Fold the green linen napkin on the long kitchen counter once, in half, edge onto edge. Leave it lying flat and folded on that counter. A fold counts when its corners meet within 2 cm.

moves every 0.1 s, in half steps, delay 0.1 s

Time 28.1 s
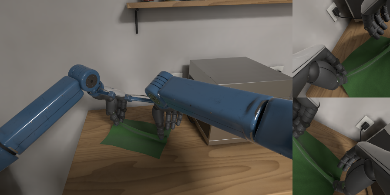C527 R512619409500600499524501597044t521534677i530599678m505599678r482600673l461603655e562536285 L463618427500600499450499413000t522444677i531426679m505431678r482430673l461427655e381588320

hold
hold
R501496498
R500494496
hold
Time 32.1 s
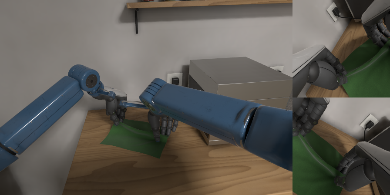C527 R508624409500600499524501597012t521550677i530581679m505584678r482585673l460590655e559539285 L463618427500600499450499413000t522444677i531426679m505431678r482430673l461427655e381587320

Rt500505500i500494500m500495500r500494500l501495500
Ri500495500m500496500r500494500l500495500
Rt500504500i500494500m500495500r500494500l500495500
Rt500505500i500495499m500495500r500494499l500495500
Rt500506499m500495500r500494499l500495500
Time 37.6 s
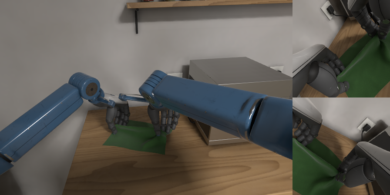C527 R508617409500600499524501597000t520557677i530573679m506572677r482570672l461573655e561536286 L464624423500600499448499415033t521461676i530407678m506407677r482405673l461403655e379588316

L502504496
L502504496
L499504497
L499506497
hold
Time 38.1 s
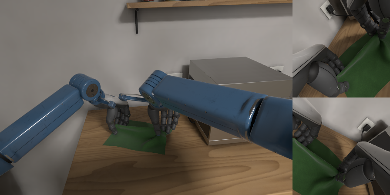C527 R508617409500600499524501597000t520557677i530573679m506572677r482570672l461573655e561536286 L464625423500600499448499415033t521461676i530407678m506407677r482405673l461403655e379588316

hold
hold
L499504497t500497500i500502500m500503500r500504500l500503500
Lt500496500i500504500m500504500r500505500l500505500
Lt500495500m500504500r500505500l500505500
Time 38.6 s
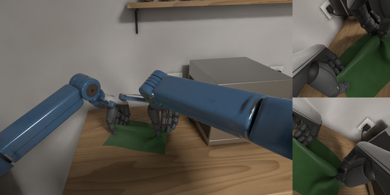C527 R508617409500600499524501597000t520557677i530573679m506572677r482570672l461573655e561536286 L464625423500600499448499415032t521461677i530408678m506408678r482408673l461405655e379588316

Lt500495500i500504500m500504500r500505500l500505500
L501502498t500494500i500504500m500504500r500505500l500505500
Li500504500m500504500r500505500l500505500
Lt500493499i500504500m500504500r500505500l500505500
Lt500493499i500504500m500504500r500505500l500505500
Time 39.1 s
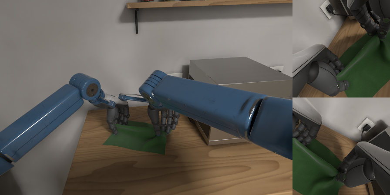C527 R508617409500600499524501597000t520557677i530573679m506572677r482570672l461573655e561536286 L464625423499600499448498415022t521457677i530414678m506415678r482416673l461413655e379588316

Lt500493499i500504500m500504500r500505500l500505500
Lt500495500i500504500m500504500r500505500l500506500
Lt500495500i500504500m500504500r500506500l500506500
Lt500495500i500504500m500504500r500506500l500506500
Lt500494500i500505500m500505500r500506500l500506500
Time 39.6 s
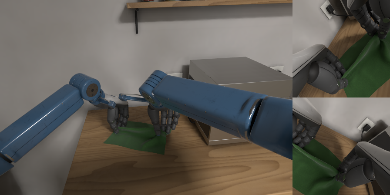C527 R508617409500600499524501597000t520557677i530573679m506572677r482570672l461573655e561536286 L464625423500600499448499415008t521450677i530421678m506421678r482425673l461423655e379588316

Lt500493499i500505500m500505500
L501504498t500492499i500505500m500505500r500503500
Lt500492499i500505500m500505500
Li500505499
Lt500492499
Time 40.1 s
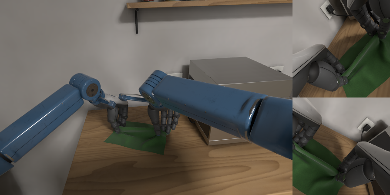C527 R508617409500600499524501597000t520557677i530573679m506572677r482570672l461573655e561536286 L464625423500600499448499415000t521445678i530426679m506429678r482430673l461428655e379588316

L499504497t501493498i499505498
L499502497t501485495i499509497m500503498
Lt502478492i499513495m501506497
Lt503476492i499514495
L499504497
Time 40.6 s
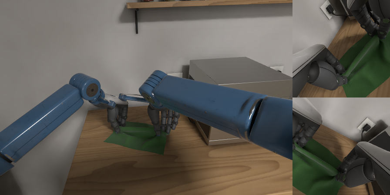C527 R508617409500600499524501597000t520557677i530573679m506572677r482570672l461573655e561536286 L464625423500600499448499415000t521445678i531427679m506429678r482430673l461428655e379588316

Lm500506497
hold
hold
R503494499 L501490498
R503490499 L501476503
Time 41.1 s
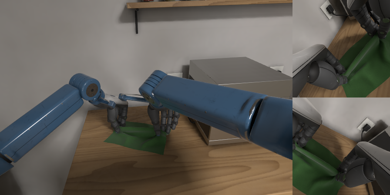C527 R508617409500600499524501597000t520557677i530573679m506572677r482570672l461573655e561536286 L464625423500600499448499415000t521444678i531427679m505429678r482430673l461428655e379588316

R505474504504500500500 L503452510505502498500
R506460507508500497500 L505436515510502497500
R508440512515500495500 L508424518515500495500
R510432513520500493500e517486496 L509424521520500493500
R510434513523500492500e518488494 L509434521523500490500
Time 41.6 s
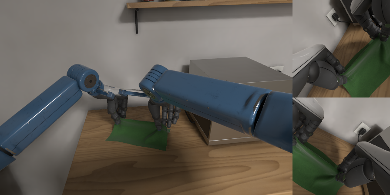C527 R509608412502600506524493597000t520557677i530573679m506572677r482570672l461573655e564533285 L466612428502600506447507415000t521444678i531427679m505429678r482430673l461428655e379587319

R508444512523500492500t503523492e510494496 L508448518523500490500
R504462510518500492500 L504466510518500492500
R502478505513500495500 L502478505513500495500
R500492500
hold
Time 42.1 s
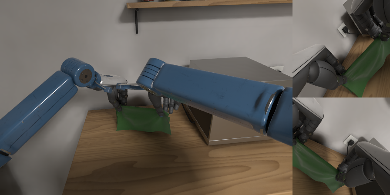C527 R511598415508597521523477595000t520557677i530573679m506572677r482570672l461573655e566533283 L467602432508597522448523418000t521444678i531427679m505429678r482430673l461428655e378588317

hold
hold
hold
hold
hold
